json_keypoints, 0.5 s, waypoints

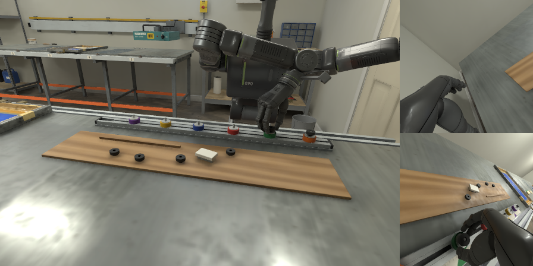R 472 43 44, 0 1 -100, 61 -79 0, 30, tips 15 24 125, 24 69 126, 6 69 125, -10 41 59, -22 42 54. L 504 383 332, 0 -1 -100, -100 0 0, 96, tips 15 12 123, 21 -106 124, 4 -106 125, -13 -107 122, -28 -104 102. Base. Camera 1186 -51 337, -89 -17 -42, -20 98 2
{"right": {"points": [471.7, 42.4, 164.4, 456.3, 62.9, 44.5, 487.2, 23.2, 44.3], "thumb": [15.0, 23.9, 124.5], "index": [24.5, 69.5, 125.9], "middle": [6.5, 68.9, 125.4], "ring": [-9.9, 40.8, 58.9], "little": [-21.8, 41.6, 53.5]}, "left": {"points": [503.7, 383.7, 452.3, 445.6, 383.0, 332.4, 561.6, 383.1, 332.3], "thumb": [15.1, 12.0, 123.1], "index": [21.1, -105.7, 124.2], "middle": [4.0, -106.2, 125.3], "ring": [-12.5, -106.9, 121.5], "little": [-28.1, -104.4, 102.2]}, "base": [0.0, 0.0, 0.000]}

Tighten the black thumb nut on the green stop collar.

{"right": {"points": [472.8, 43.2, 165.1, 447.4, 39.3, 45.3, 497.2, 47.0, 45.0], "thumb": [15.2, 23.9, 124.7], "index": [23.4, 69.7, 125.9], "middle": [6.5, 69.1, 125.7], "ring": [-9.9, 40.8, 64.1], "little": [-21.4, 39.7, 58.6]}, "left": {"points": [504.4, 383.3, 452.4, 446.3, 382.8, 332.5, 562.3, 382.9, 332.4]}, "base": [-0.1, 0.1, 0.000]}
